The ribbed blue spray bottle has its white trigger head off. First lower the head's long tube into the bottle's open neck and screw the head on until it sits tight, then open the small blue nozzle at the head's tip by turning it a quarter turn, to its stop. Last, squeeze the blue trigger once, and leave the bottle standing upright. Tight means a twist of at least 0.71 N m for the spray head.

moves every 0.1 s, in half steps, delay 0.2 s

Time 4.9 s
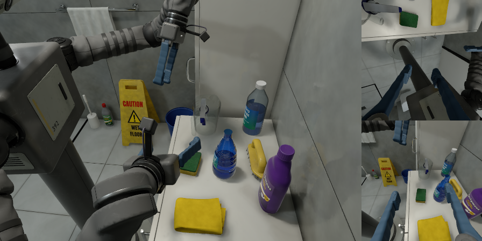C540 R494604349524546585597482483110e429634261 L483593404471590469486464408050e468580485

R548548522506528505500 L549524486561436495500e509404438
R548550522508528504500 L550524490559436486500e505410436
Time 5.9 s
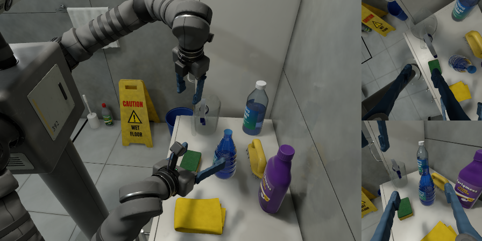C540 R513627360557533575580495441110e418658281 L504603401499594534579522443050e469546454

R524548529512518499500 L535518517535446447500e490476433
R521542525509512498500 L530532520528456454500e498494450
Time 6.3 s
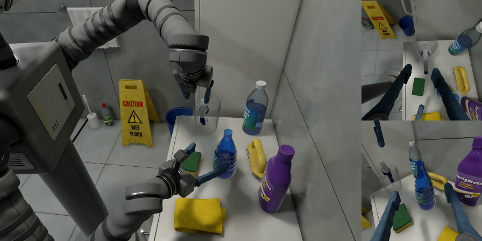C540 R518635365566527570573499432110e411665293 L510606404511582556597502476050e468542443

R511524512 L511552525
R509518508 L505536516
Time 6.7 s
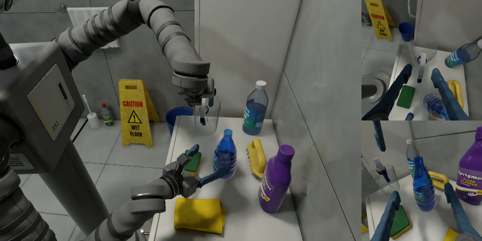C540 R520640367567526569572500431110e409667297 L513615408514578561599494485050e469545442

hold
hold
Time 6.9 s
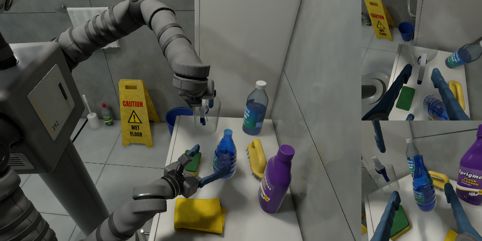C540 R520641368567526569572500430110e409667297 L513616409514578561599494485050e469546442

R501500502500500500485 L500502500
R508504507 L502508506
R520508517 L505518514
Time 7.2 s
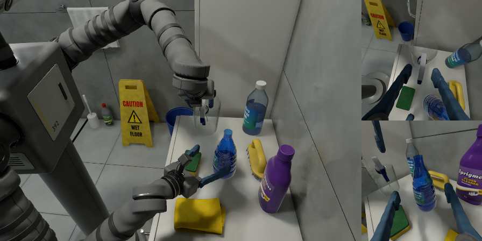C540 R520641368567526569572500430110e409667297 L513616409514578561599494485050e469546443

R536514533 L508532524
R549520546 L508542531502500499500
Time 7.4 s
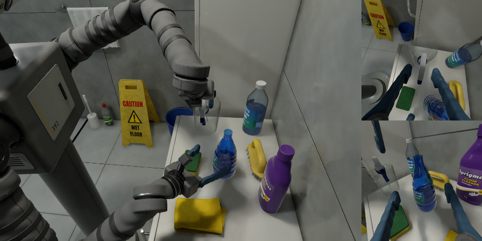C540 R521641369567526569572500431103e410667298 L513617410514578561599494485050e470546443

R555522554 L508544534
R555522554 L508542531
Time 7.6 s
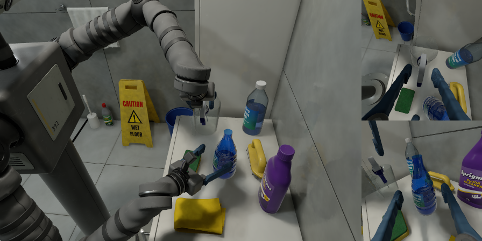C540 R525643373567526570572500431095e414667301 L514621412514578561599494485050e471549446

R546518546 L506532525
R532514534 L503524518
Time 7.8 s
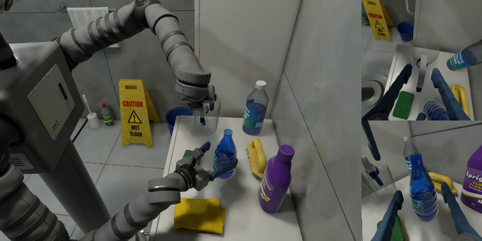C540 R531645378567526570572500431095e418667305 L514625415514578562599494485050e471551448

R519506519 L502512509
hold
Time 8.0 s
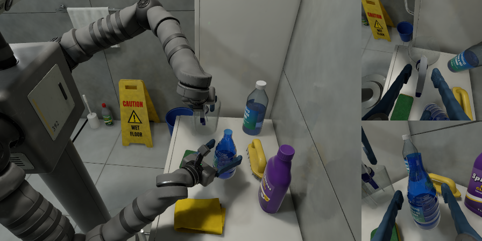C540 R534646381567526570572500431095e421667308 L515627417514578562599494485050e472552449

L501500502
hold
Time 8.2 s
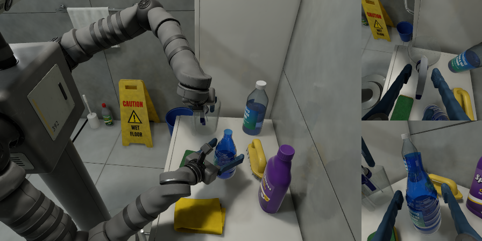C540 R535647382567526569572500431095e421666309 L515628417514578561599494485050e472553450

hold
L500500500500500500460
L500500500500500500460
L500500500500500500460
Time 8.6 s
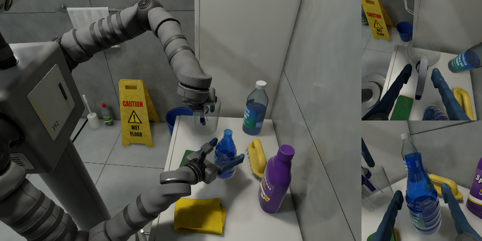C540 R535647382567526569572500430095e421666309 L515628417514578561599494485050e472553450

L500500500500500500460
L500500500500500500474
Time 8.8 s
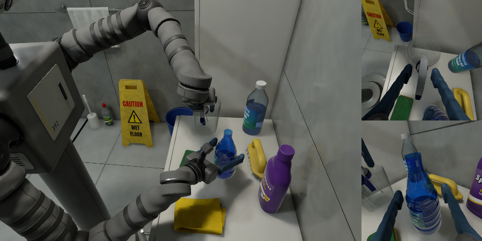C540 R535647382567526569572500430095e421666309 L515628418514578561599494485026e472553450

hold
hold
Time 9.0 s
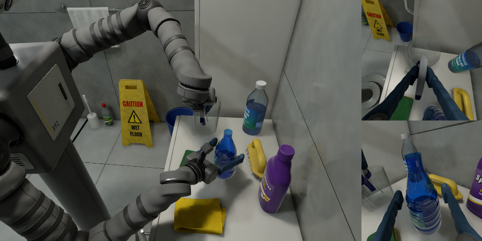C540 R535647382567526569572500430095e421666309 L515628418514578561599494485014e472553450

hold
L498490497
L495474494496498498500
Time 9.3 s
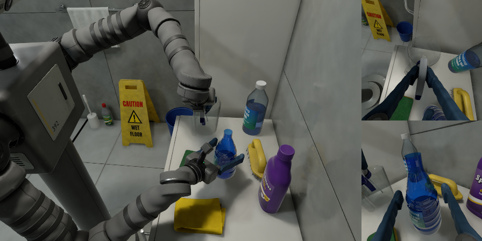C540 R535647382567526569572500430095e421666309 L515628418514578561599494485014e472553450

L492446486492496496500
L489418481485494493500
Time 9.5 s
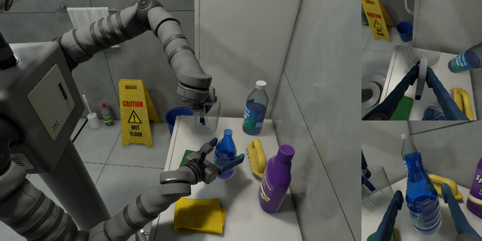C540 R535647382567526569572500430095e421666309 L515626417514578561599494485014e472552450

L486398488481490491500
L486386501475486489500
